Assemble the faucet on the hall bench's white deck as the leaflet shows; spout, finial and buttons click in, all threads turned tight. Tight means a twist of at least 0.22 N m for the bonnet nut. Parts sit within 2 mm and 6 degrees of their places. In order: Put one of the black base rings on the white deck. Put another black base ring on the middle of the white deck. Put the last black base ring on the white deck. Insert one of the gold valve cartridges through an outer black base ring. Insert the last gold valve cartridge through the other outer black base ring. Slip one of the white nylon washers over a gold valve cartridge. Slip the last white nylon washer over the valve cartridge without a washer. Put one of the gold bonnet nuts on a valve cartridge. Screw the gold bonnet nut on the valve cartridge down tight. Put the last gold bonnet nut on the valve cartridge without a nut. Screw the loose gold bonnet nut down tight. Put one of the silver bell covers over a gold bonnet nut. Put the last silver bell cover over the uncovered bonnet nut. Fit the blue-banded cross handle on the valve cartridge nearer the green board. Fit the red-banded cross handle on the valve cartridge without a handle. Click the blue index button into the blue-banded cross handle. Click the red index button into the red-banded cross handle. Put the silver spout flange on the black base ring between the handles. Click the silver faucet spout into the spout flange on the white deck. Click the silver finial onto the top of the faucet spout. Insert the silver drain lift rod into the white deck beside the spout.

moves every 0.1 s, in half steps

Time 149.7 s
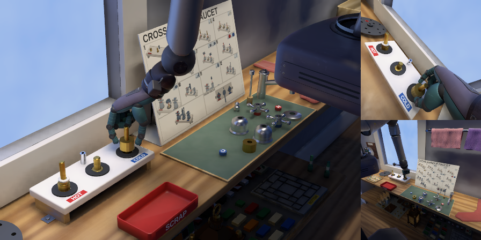C528 R470663531497600491402499522023t508521624i523573626m506545569r490541562l478541556e511527519

Rt482509500i516491500
Rt491510500i508491500
Rt501511500i499490499
Rt508512500i494489498
Rt510508500i494492498
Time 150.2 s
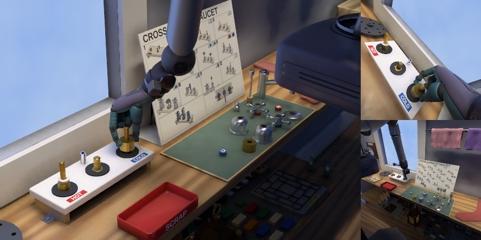C528 R470663531497600491402499522006t497532625i532562626m506545569r490541562l478541556e511527519

Rt509506500
Rt510505500i494494498
Rt511505499i493495498
Rt513505498i492495497
Rt513506498i491495497
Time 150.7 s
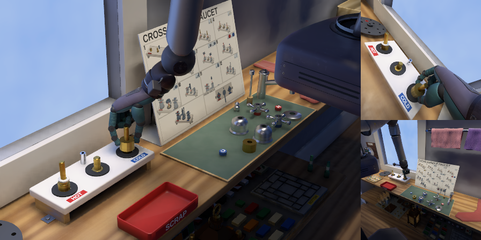C528 R470663531497600491402499521012t502528625i527566626m506545569r490541562l478541556e511527520

Rt514507498i491493498
Rt513509498i492492498
Rt511510497i494491498
Rt506500500i496500500
Rt504498500i498502500
